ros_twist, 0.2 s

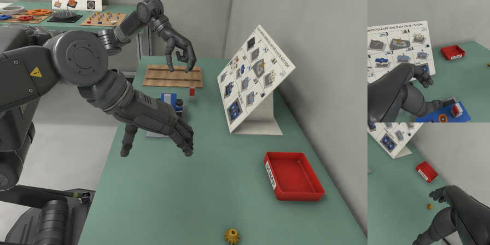R 420 -347 224, 0 0 -100, 100 0 0, 96, tips 15 -12 123, 21 106 124, 4 106 125, -13 107 122, -28 104 102. L 561 36 200, -13 -56 -82, -97 26 -2, 35, tips 15 -21 125, 23 -71 126, 7 -72 126, -10 -41 66, -21 -39 59. Base. Camera 378 -688 557, 22 76 -62, 97 -24 4

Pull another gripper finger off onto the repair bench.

right_twist: {linear: {x: 0.001, y: -0.002, z: -0.001}, angular: {x: 0.00, y: 0.00, z: 0.00}}
right_gripper: {position: 0.096}
right_thumb: {thumb_x: 0.000, thumb_y: 0.000, thumb_z: 0.000}
right_index: {index_x: 0.000, index_y: 0.000, index_z: 0.000}
right_middle: {middle_x: 0.000, middle_y: 0.000, middle_z: 0.000}
right_ring: {ring_x: 0.000, ring_y: 0.000, ring_z: 0.000}
right_little: {little_x: 0.000, little_y: 0.000, little_z: 0.000}
left_twist: {linear: {x: -0.141, y: -0.169, z: -0.025}, angular: {x: -0.02, y: 0.02, z: -0.01}}
left_gripper: {position: 0.035}
left_thumb: {thumb_x: 0.000, thumb_y: 0.000, thumb_z: 0.000}
left_index: {index_x: 0.000, index_y: 0.000, index_z: 0.000}
left_middle: {middle_x: 0.000, middle_y: 0.000, middle_z: 0.000}
left_ring: {ring_x: 0.000, ring_y: 0.000, ring_z: 0.000}
left_little: {little_x: 0.000, little_y: 0.000, little_z: 0.000}
cmd_vel: {linear: {x: 0.000, y: 0.000}, angular: {z: 0.00}}
